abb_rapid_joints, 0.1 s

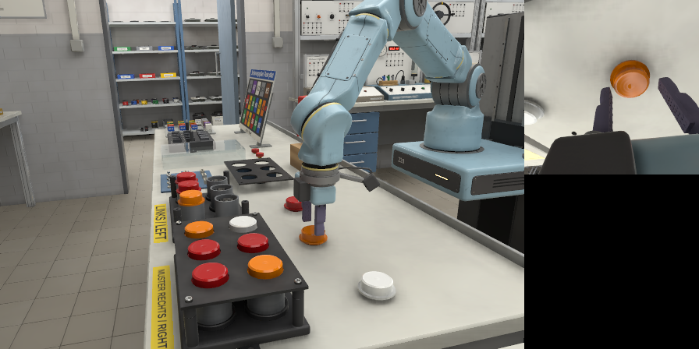R joints -30 59 4 76 -19 53 21, 589 331 40, 1 -1 -100, 1 -100 1, 55. Torso joints 522. Base. Camera 831 952 335, -21 -94 -28, -97 23 -3
MoveAbsJ [-30.3,58.7,3.5,76.1,-19.0,52.7,21.3], vmax, fine, tool0;
g_MoveTo 55.4;
Set_torso [522.4];
Set_base [0.0,0.0,0.0];

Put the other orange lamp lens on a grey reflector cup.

MoveAbsJ [-30.3,59.8,3.5,76.2,-18.8,51.3,21.7], vmax, fine, tool0;
Set_base [0.0,-0.2,0.0];
